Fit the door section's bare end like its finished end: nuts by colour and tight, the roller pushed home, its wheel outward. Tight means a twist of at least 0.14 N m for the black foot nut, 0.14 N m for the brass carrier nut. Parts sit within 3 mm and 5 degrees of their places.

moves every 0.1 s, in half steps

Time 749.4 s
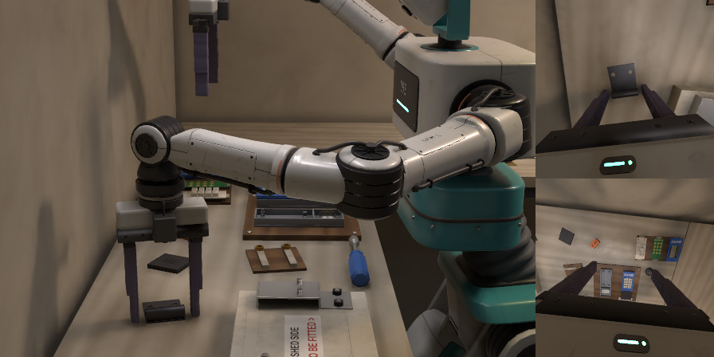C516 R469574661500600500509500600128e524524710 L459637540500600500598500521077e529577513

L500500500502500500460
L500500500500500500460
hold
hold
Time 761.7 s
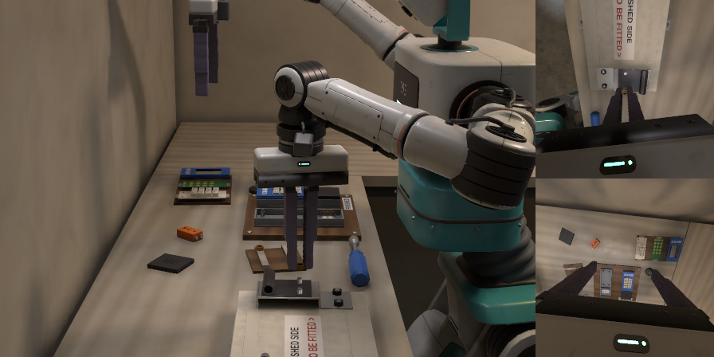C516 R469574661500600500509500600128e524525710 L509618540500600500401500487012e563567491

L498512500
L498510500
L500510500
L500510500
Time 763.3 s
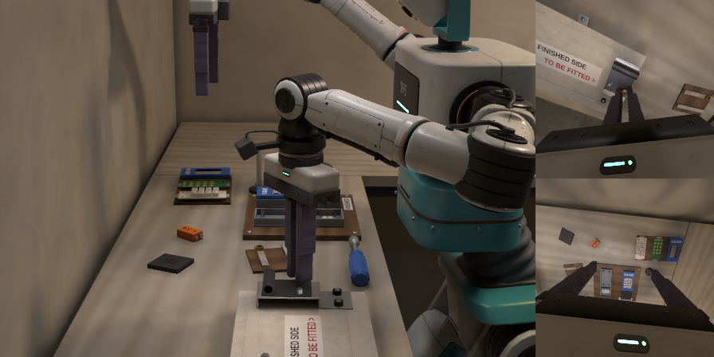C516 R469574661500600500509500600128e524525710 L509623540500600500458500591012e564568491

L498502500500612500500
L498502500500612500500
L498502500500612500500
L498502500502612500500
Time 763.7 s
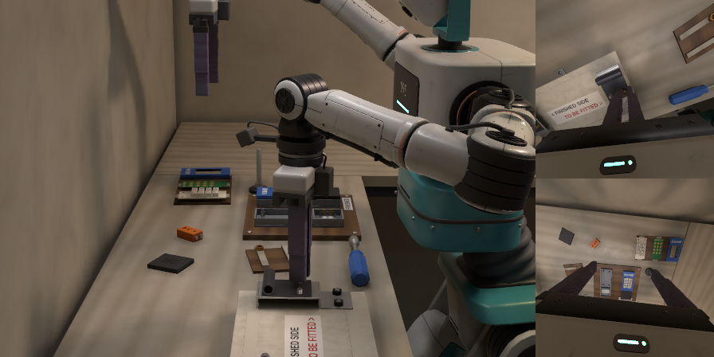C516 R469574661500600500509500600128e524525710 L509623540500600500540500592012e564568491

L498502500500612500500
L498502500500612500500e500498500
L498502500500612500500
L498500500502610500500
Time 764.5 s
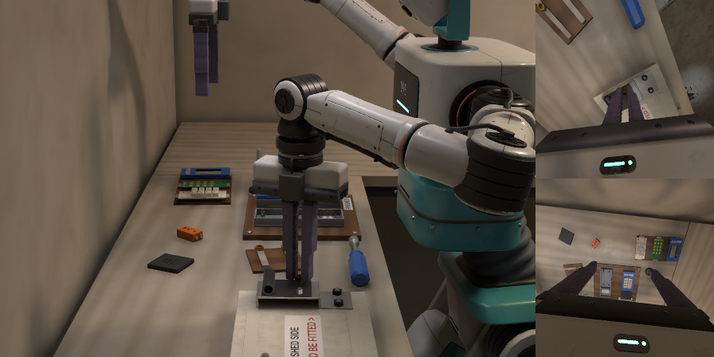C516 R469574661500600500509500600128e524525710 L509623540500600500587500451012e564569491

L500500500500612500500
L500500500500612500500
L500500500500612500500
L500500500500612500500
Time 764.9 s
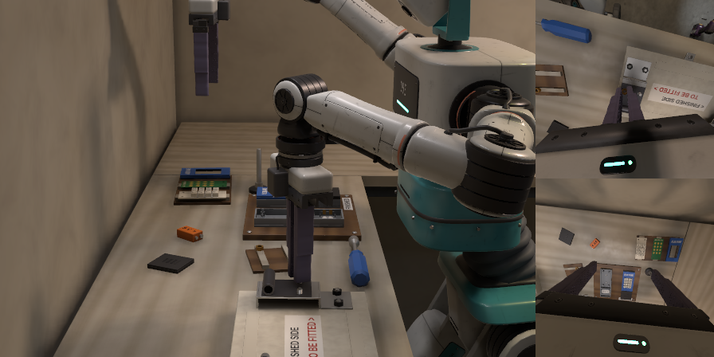C516 R469574661500600500509500600128e524525710 L509623540500600500522500403012e564569491

L500500500500608500500
L500500500500588500500e504492500
L500500500500566500510
L500500500500536500509
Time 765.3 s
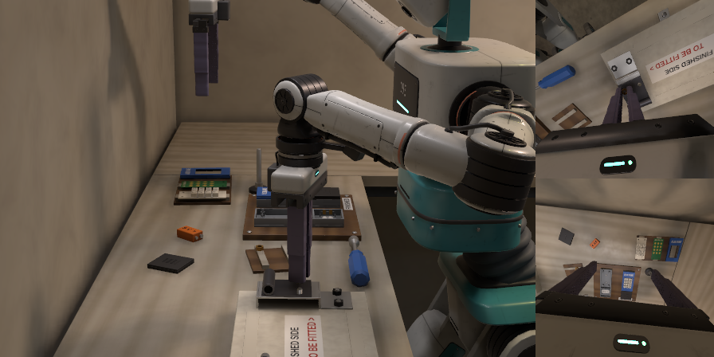C516 R469574661500600500509500600128e524525710 L509623540500600500464500407012e564568491

L500500500502512500500
hold
L500500500500492500500
L500500500500454500500
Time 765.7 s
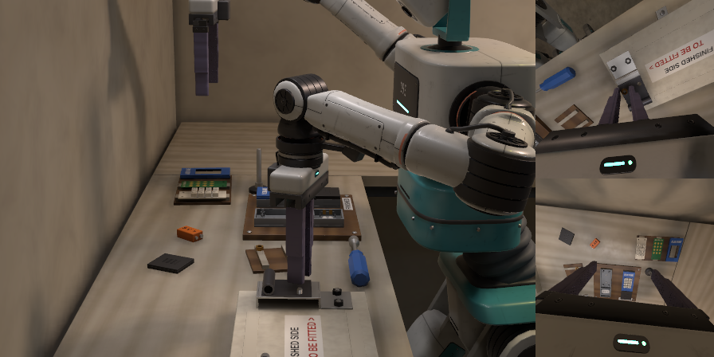C516 R469574661500600500509500600128e524525710 L509623540500600501468500405021e564569491

L500500500500412500500
L500500500500392500500
L500500500500388500500
L500500500500388500500
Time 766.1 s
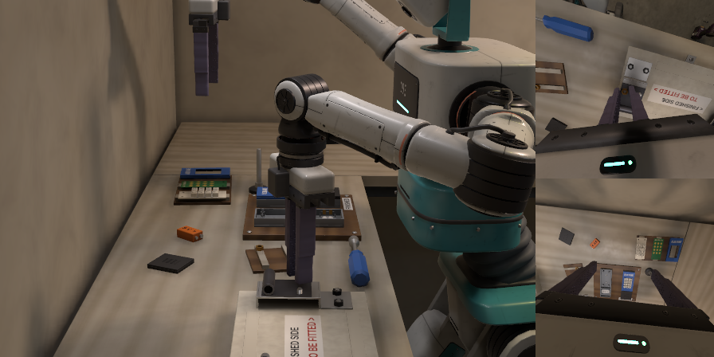C516 R469574661500600500509500600128e524525710 L509623540499600500545500411021e564569491

L500500500500388498500
L500500500500388498500
L500500500500388500500e502494500
L500500500500390500500
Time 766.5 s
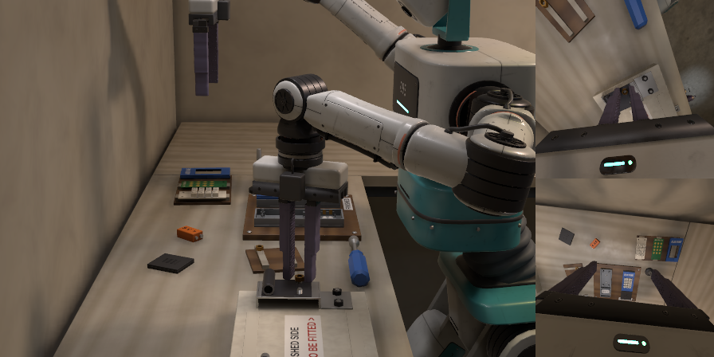C516 R469574661500600500509500600128e524525710 L509623540500600500596500474021e564569491

L500498500500390500500
L500500500500388500500
L500500500500388500500
L500500500500388500500
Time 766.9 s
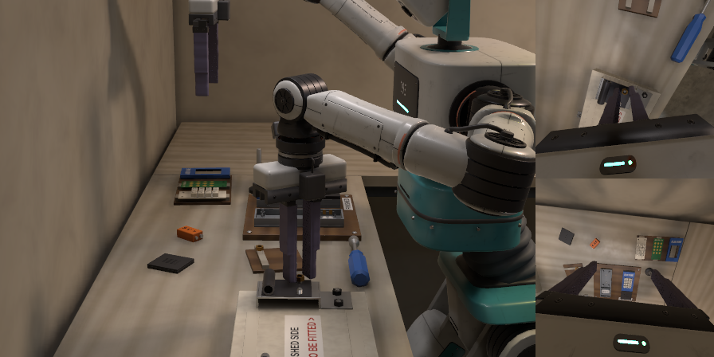C516 R469574661500600500509500600128e524525710 L509623540500600500584500554021e564569491

L500500500500388500500e502496500
L500500500500388500500
L500500500500388500500
L500500500500388500500
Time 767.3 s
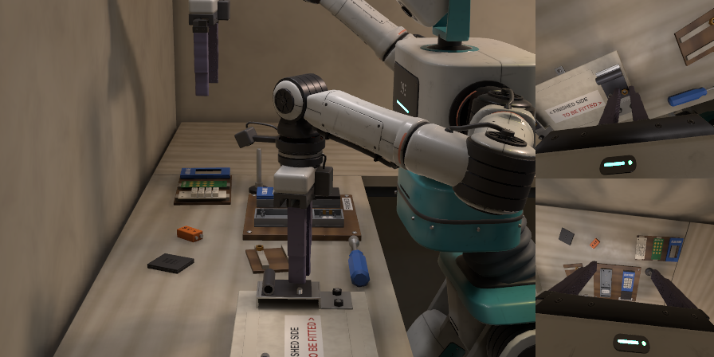C516 R469574661500600500509500600128e524525710 L509623540500600500516500599021e564568491

L498500500500388500500e502494500
L500500500500388500500
L500500500500390500500
L502500500500390500500
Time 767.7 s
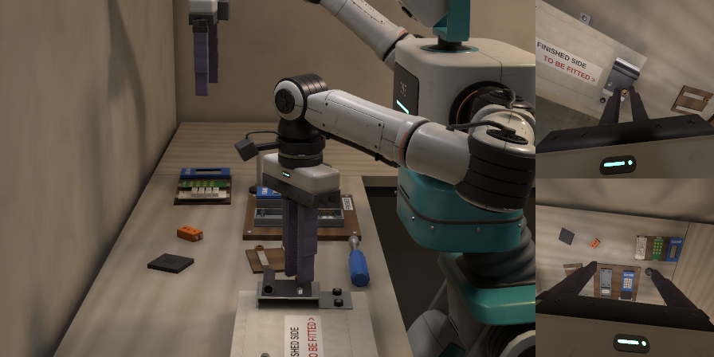C516 R469574661500600500509500600128e524525710 L509623540500600501438499579021e564568491

L500500500500388500500
L500500500500388500500
L500500500500392498500
L500500500500410498500e500494500
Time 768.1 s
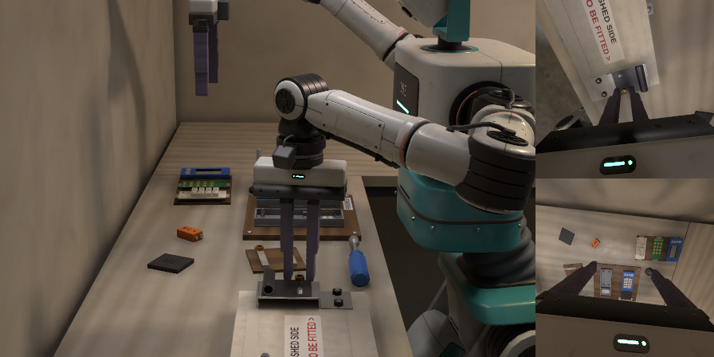C516 R469574661500600500509500600128e524525710 L509623540500600501400500509021e564568491

L500500500500434500500
L500500500500464500500
hold
hold
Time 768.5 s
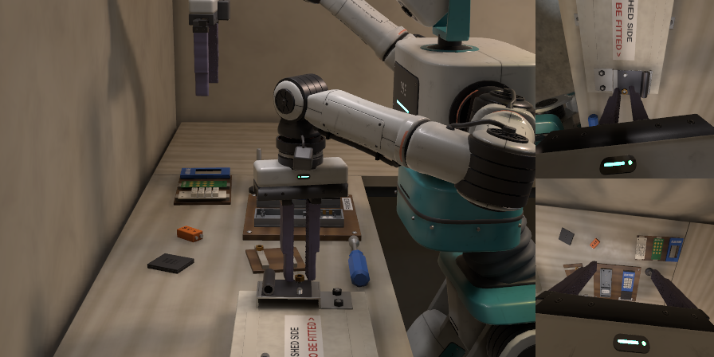C516 R469574661500600500509500600128e524525710 L509623540500600501401500486021e564567491

L500500500500500500479
hold
hold
hold
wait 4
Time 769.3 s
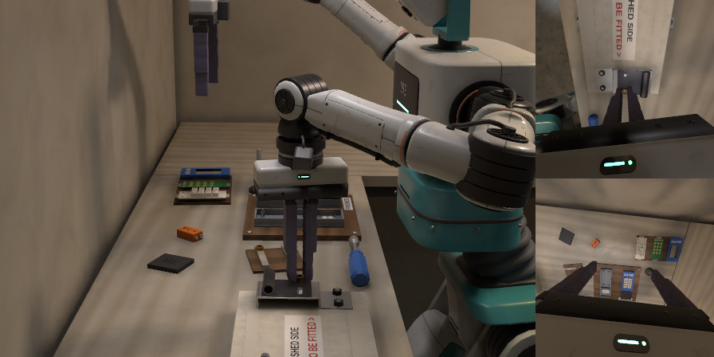C516 R469574661500600500509500600128e524525710 L509623540500600501401500486012e564567491

L498500500500548500500
L498500500500594500500
L498500500500610502500
L500500500500610502500
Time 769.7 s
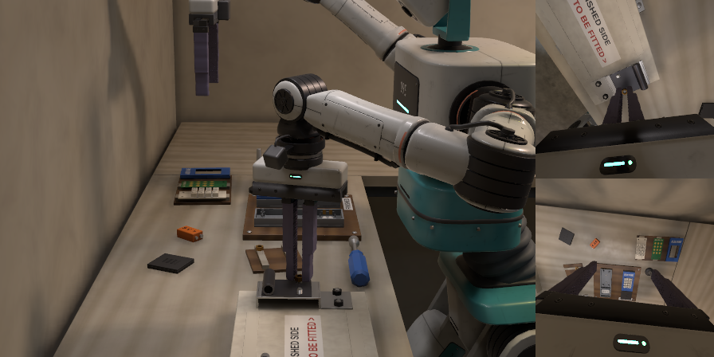C516 R469574661500600500509500600128e524525710 L509623540500600500408500540012e564568491

L498500500500612502500e502496500
L498500500500612502500
L498500500500612502500
L498500500500612502500
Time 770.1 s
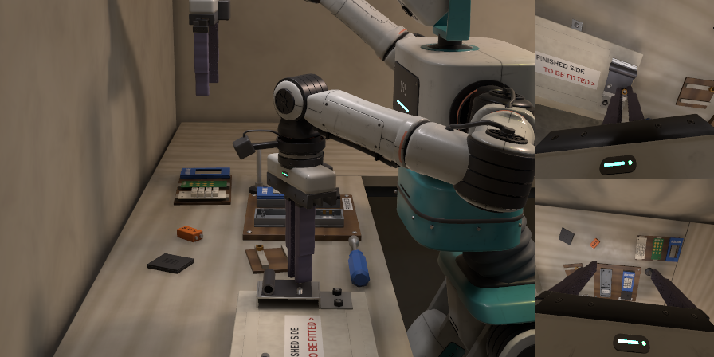C516 R469574661500600500509500600128e524525710 L509623540500600500468500595012e564568491

L498500500500612500500
L498500500500610500500
L498500500502610502500
L498500500502612502500e504498500
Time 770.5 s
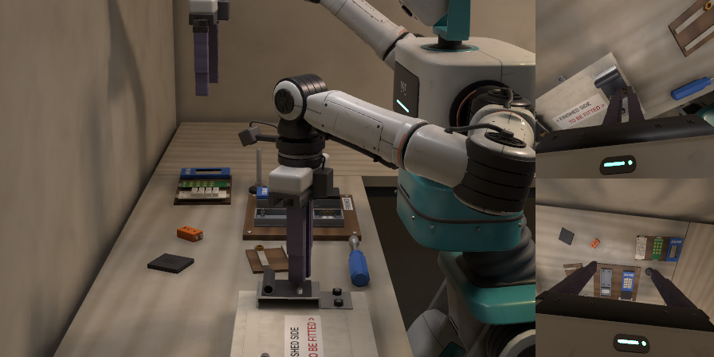C516 R469574661500600500509500600128e524525710 L509623540500600500549500587012e564569491

L498500500500612500500
L498500500500612500500
L498500500500612502500
L498500500500612502500
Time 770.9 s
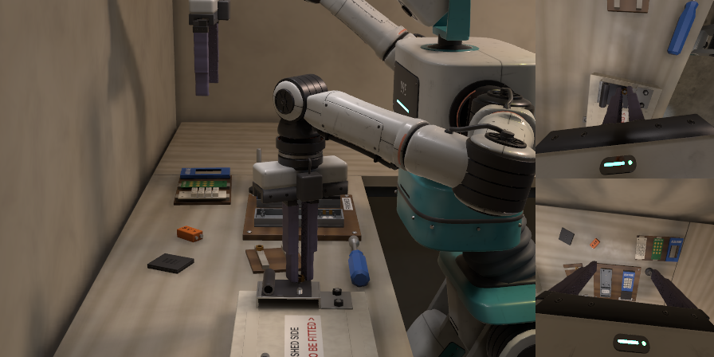C516 R469574661500600500509500600128e524525710 L509623540500600500595500532012e564569491

L498500500500612500500e502494500
L498500500500612500500
L498500500500610500500
L500500500500610500500
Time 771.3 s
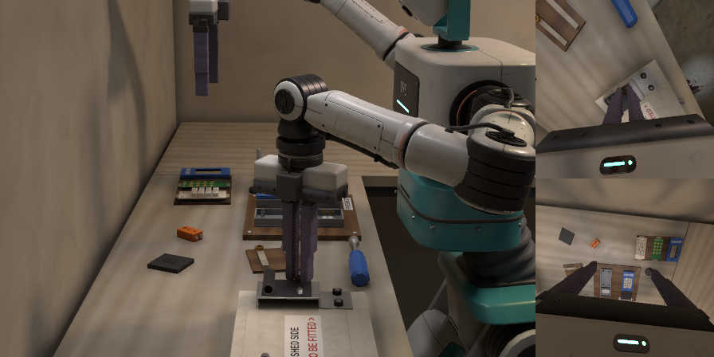C516 R469574661500600500509500600128e524525710 L509623540500600500582500443012e564568491

L500500500500612500500
L500500500500612500500
L500500500500612500500
L500500500500608500500
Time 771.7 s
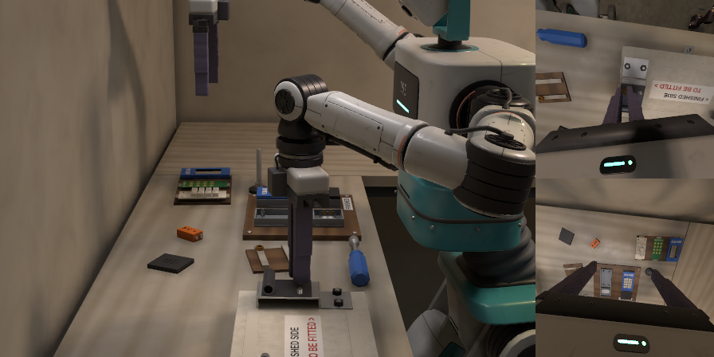C516 R469574661500600500509500600128e524525710 L509623540500600500523500403012e564569491

L500500500500590500500e502496500
L500500500500566500510
L500500500500536500509
hold
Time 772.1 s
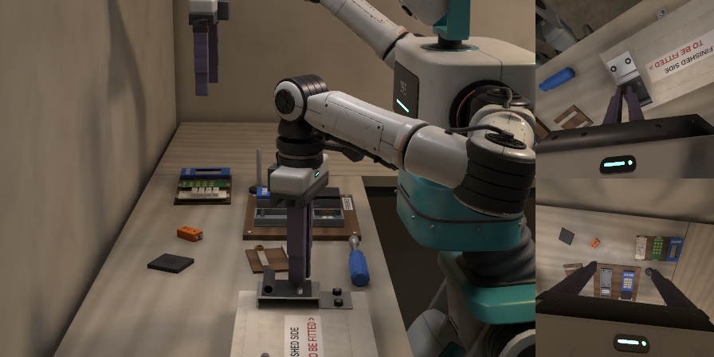C516 R469574661500600500509500600128e524524710 L509623540500600500463500407012e564569491

hold
L500500500502492500500
L500500500502454500500
L500500500500412500500
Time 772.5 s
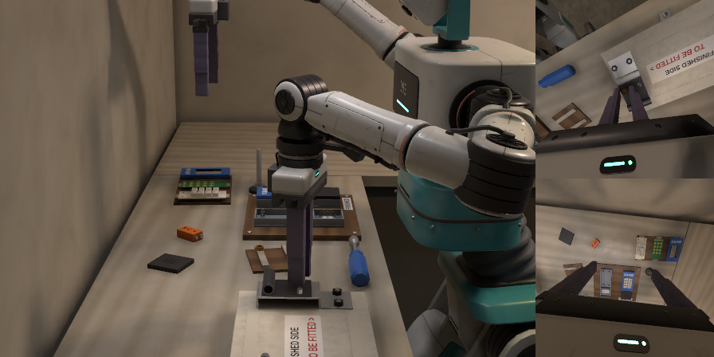C516 R469574661500600500509500600128e524525710 L509623540500600501468501405021e564569491

L500500500500392500500
L500500500500388500500
L500500500500388500500e500494502
L500500500500388498500
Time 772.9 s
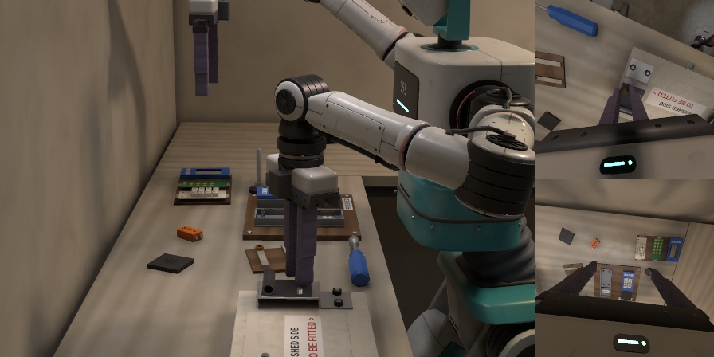C516 R469574661500600500509500600128e524525710 L509623540500600500554500416021e564569491

L500500502500388500500
L500500500500388500500
L500500500500390500500
L500500500502390500500
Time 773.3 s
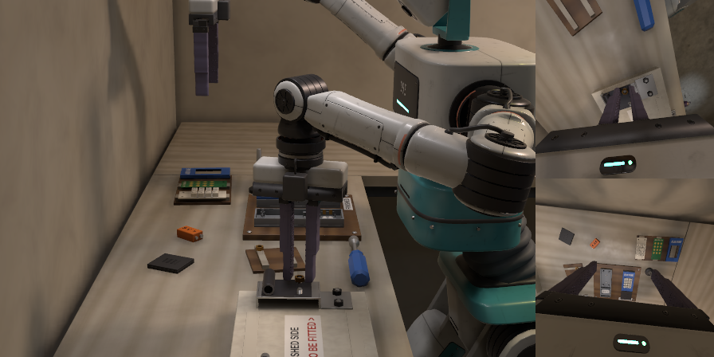C516 R469574661500600500509500600128e524525710 L509623540500600500599500484021e564569491

L500500500502388500500e502494502
L500500500500388500500
L500500500500388500500
L500500500500388500500
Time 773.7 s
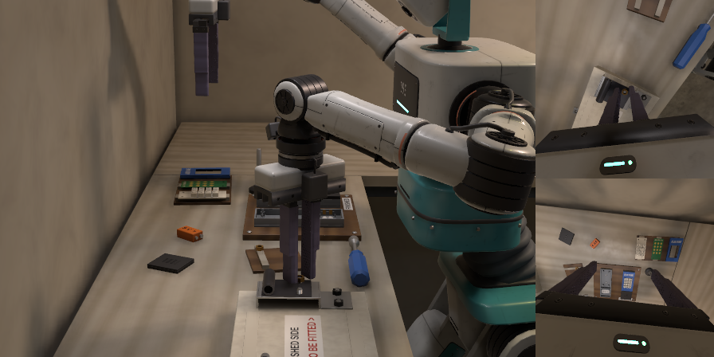C516 R469574661500600500509500600128e524525710 L509623541500600500578500562021e564568491

L500500500500388500500
L500500500500388500500
L500500500500388500500e502494500
L500500500500390500500
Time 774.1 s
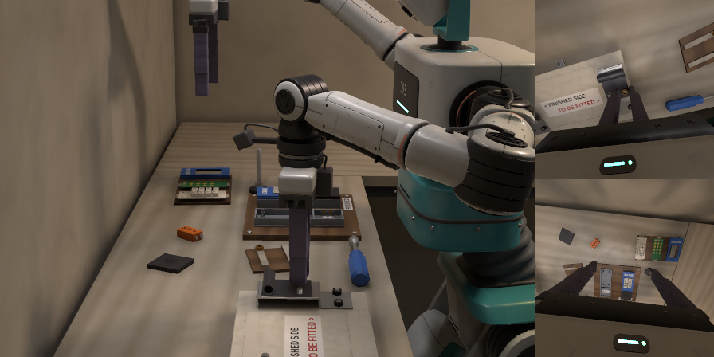C516 R469574661500600500509500600128e524525710 L509623540500600500506500600021e564568491

L500500500500390500500
L500500500500388500500
L500500500500388500500
L500500500500388500500
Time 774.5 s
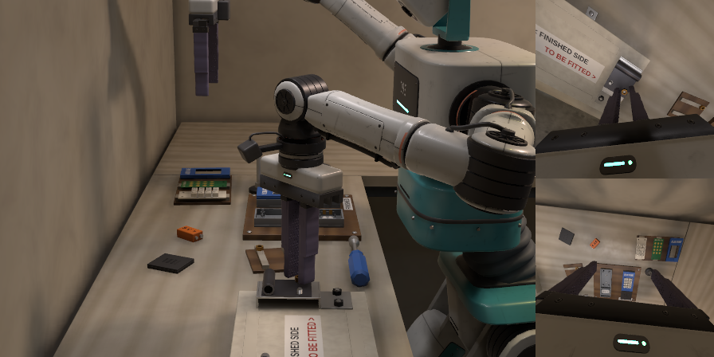C516 R469574661500600500509500600128e524525710 L509623541500600500430500571021e564568491

L500500500500388500500e502492500
L500500500500392500500
L500500500500410500500
L500500500502434498500
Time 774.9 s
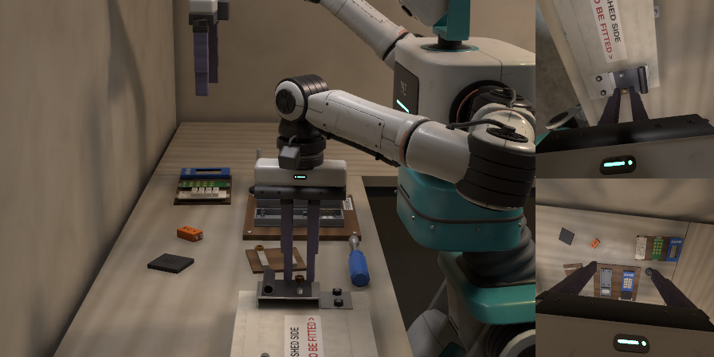C516 R469574661500600500509500600128e524525710 L509623541500600500400500502021e564567491

L500500500502464500500
L500500500500488500500
hold
L500500500500502500479
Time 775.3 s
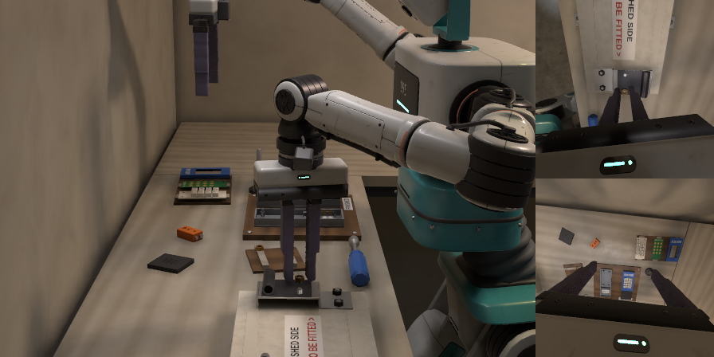C516 R469574661500600500509500600128e524525710 L509623541500600500401500486021e564567491

hold
L500500500500500500500
hold
hold
hold
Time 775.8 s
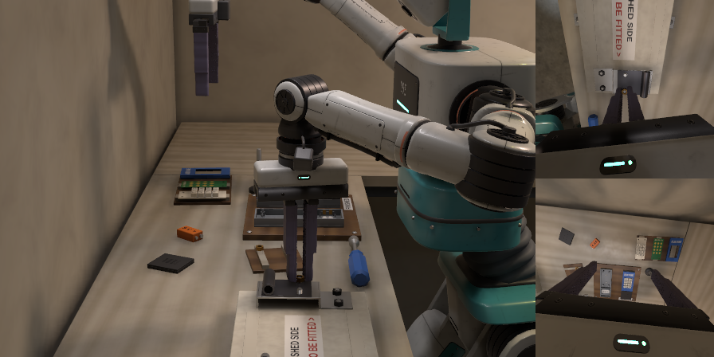C516 R469574661500600500509500600128e524525710 L509623540500600500401500487012e564567491

L500500500500546500500
L500500500500594500500
L500500500500610500500
L498500500500610500500
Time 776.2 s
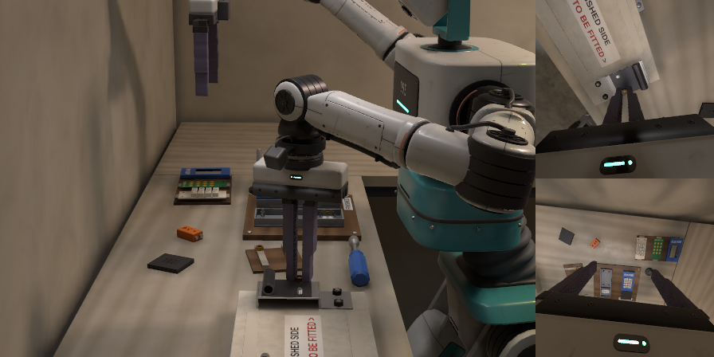C516 R469574661500600500509500600128e524525710 L509623540500600501408500540012e564568491

L498500500500612500500e500496500
L498500500500612502500
L498500500500612502500
L498500500500612502500
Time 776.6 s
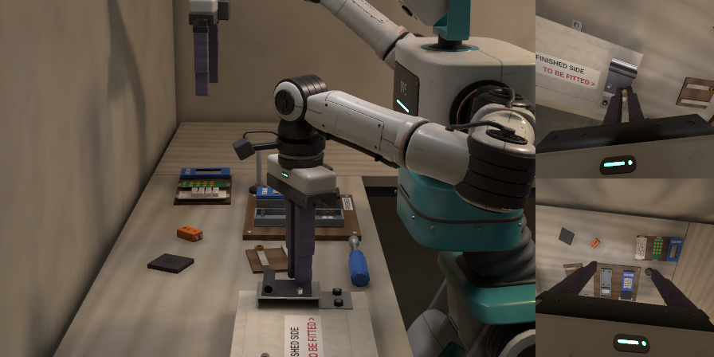C516 R469574661500600500509500600128e524525710 L509623540500600500468500595012e564568491

L498500500500612502500
L498500500500610502500
L498500500500610500500
L498500500500612500500e502494500
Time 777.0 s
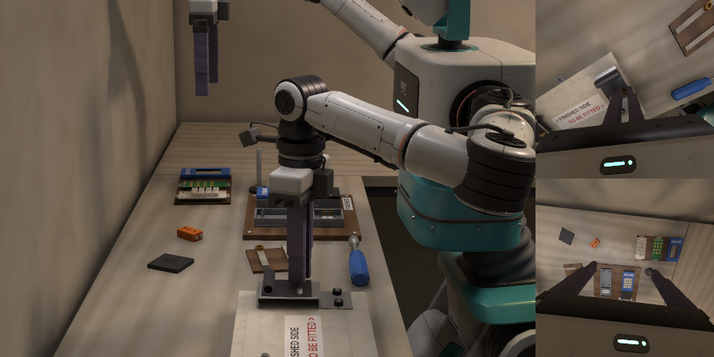C516 R469574661500600500509500600128e524525710 L509623540500600500549500587012e564569491

L498500500502612502500
L498500500502612502500
L498500500500612500500
L498500500500612500500
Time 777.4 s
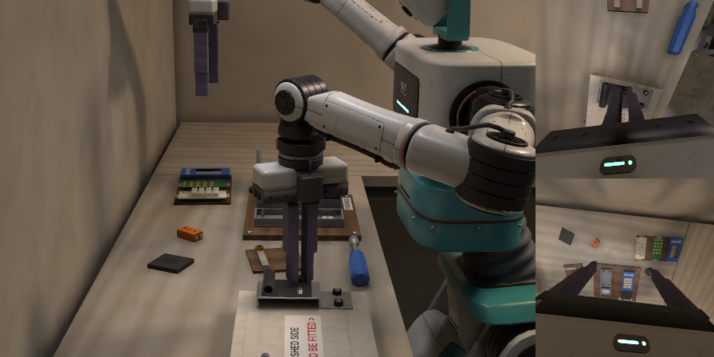C516 R469574661500600500509500600128e524525710 L509623540500600500598500522012e564568491

L498500500500612502500
L498500500500612502500
L500500500500612500500e502496500
L500500500500610500500
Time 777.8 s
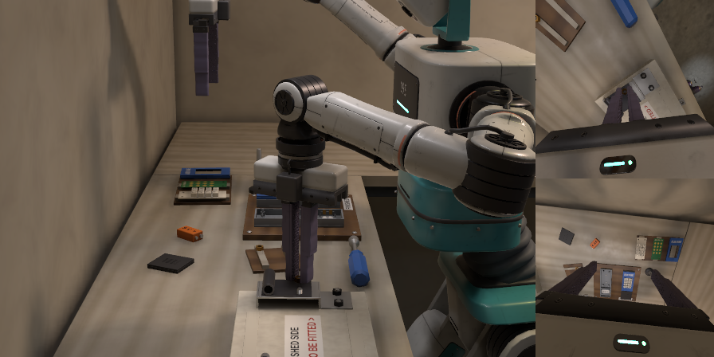C516 R469574661500600500509500600128e524525710 L509623540500600500582500442012e564569491

L500500500500610500500
L500500500500612500500
L500500500500612500500
L500500500502608500500
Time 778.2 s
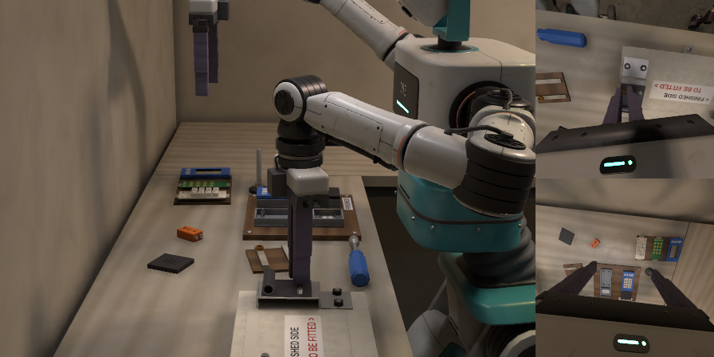C516 R469574661500600500509500600128e524525710 L509623540500600500512500401012e564569491

L500500500502590500500
L500500500500566500510
L500500500500536500509
hold
